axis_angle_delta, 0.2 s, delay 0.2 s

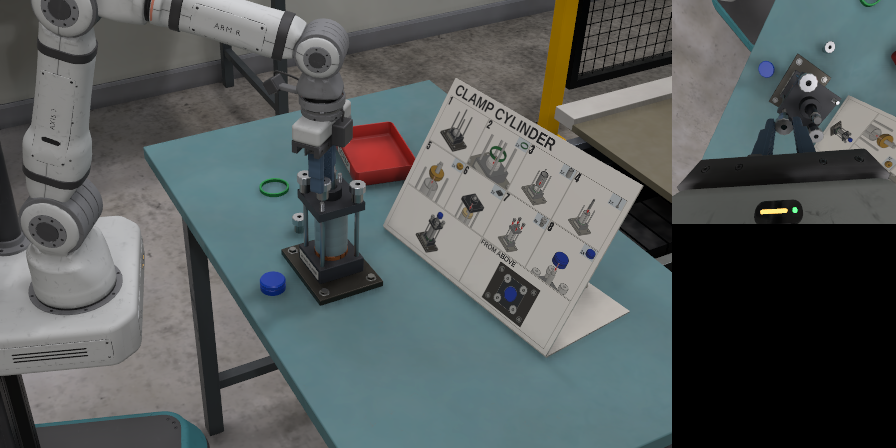R 492 -137 215, 0 0 -100, 56 83 0, 25. Camera 336 -1386 1027, 12 81 -58, 99 -14 0

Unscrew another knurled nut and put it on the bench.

position: -3.1 -3.3 0.8; rotation: -0.01 -0.01 -1.00 36.9; gripper: 1.5
